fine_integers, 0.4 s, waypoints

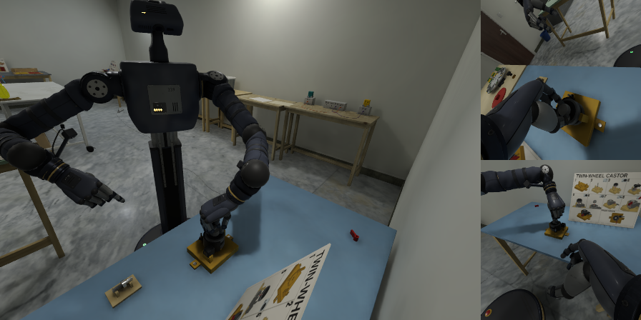R 395 -213 146, -31 53 -79, 87 50 0, 45, tips 15 5 124, 15 88 125, 6 43 74, -10 40 66, -21 39 59. L 591 46 84, 1 0 -100, 29 96 1, 11, tips 16 -29 124, 15 -64 125, 7 -45 63, -10 -42 57, -22 -41 51. Base. Camera 1045 -106 549, -81 40 -44, 42 91 5
39528,-21348,14613,-12675,-21949,-4346,4509,1517,528,12448,1511,8752,12539,643,4321,7394,-978,4023,6598,-2149,3873,5914,59120,4578,8363,4563,30987,73,1068,1569,-2872,12407,1549,-6376,12505,661,-4504,6268,-1022,-4203,5653,-2168,-4136,5090,0,0,0

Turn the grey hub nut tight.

39524,-21342,14640,-12670,-21945,-4350,4513,1514,538,12450,1513,8770,12538,644,4374,7332,-980,4028,6579,-2095,3874,5877,58895,4608,8462,11138,29329,-43,0,1509,-4077,12100,1727,-5164,12134,660,-4507,6258,-1044,-4219,5644,-2114,-4095,5110,0,4,4
